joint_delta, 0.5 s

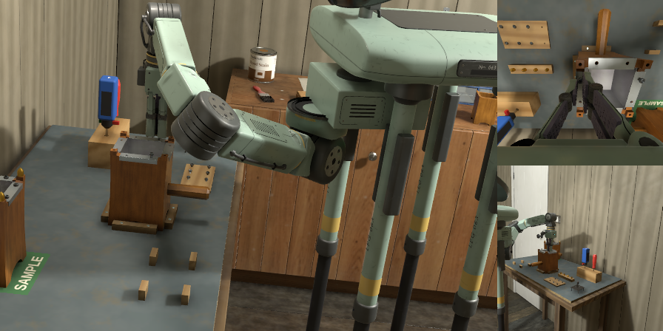R joints -40 109 61 119 58 104 107, 542 -149 210, 0 0 -100, 26 97 0, 8. Torso joints 618. Base. Camera 743 1423 816, -24 -89 -39, -97 21 10

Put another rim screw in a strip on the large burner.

R501497505503505497500512 B500500500
